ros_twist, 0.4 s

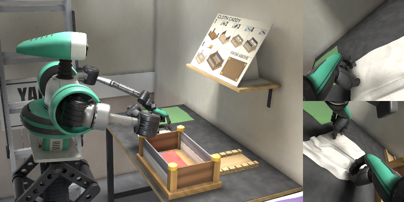R 486 92 816, 0 4 -100, 100 0 0, 6, tips 15 36 124, 24 57 125, 7 57 124, -10 40 66, -21 39 60. L 613 228 815, 0 -4 -100, -100 0 0, 40, tips 15 -19 125, 24 -74 125, 6 -74 125, -10 -40 66, -21 -39 60. Base. Camera -191 -1497 1660, 37 87 -34, 92 -39 2

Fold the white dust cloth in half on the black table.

right_twist: {linear: {x: -0.006, y: -0.001, z: -0.003}, angular: {x: 0.00, y: 0.00, z: 0.00}}
right_gripper: {position: 0.006}
right_thumb: {thumb_x: 0.000, thumb_y: 0.000, thumb_z: 0.000}
right_index: {index_x: 0.000, index_y: 0.000, index_z: 0.000}
right_middle: {middle_x: -0.001, middle_y: 0.000, middle_z: 0.003}
right_ring: {ring_x: 0.000, ring_y: 0.000, ring_z: 0.000}
right_little: {little_x: 0.000, little_y: 0.000, little_z: 0.000}
left_twist: {linear: {x: 0.000, y: 0.000, z: -0.007}, angular: {x: 0.00, y: 0.00, z: 0.00}}
left_gripper: {position: 0.040}
left_thumb: {thumb_x: 0.000, thumb_y: 0.000, thumb_z: 0.000}
left_index: {index_x: 0.000, index_y: 0.000, index_z: 0.000}
left_middle: {middle_x: 0.000, middle_y: 0.000, middle_z: 0.000}
left_ring: {ring_x: 0.000, ring_y: 0.000, ring_z: 0.000}
left_little: {little_x: 0.000, little_y: 0.000, little_z: 0.000}
cmd_vel: {linear: {x: 0.000, y: 0.000}, angular: {z: 0.000}}
